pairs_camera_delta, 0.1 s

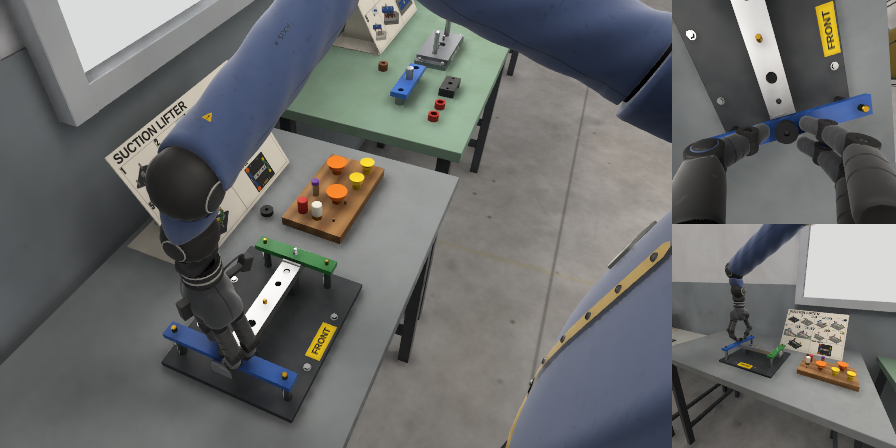R -187 199 859, 1 71 70, 72 48 -50, 37, tips 0 -30 177, 15 29 178, -15 29 178. Base. Camera 856, 0 -71 -71

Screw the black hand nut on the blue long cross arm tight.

position x=+0 y=+1 z=-1 rotation rx=-0.1 ry=-17.4 rz=-16.9 grip=+1 thumb thumb_x=+0 thumb_y=+0 thumb_z=+0 index index_x=+0 index_y=+0 index_z=+0 middle middle_x=+0 middle_y=+0 middle_z=+0 | base forward=+0 left=+0 turn_left=+0.0
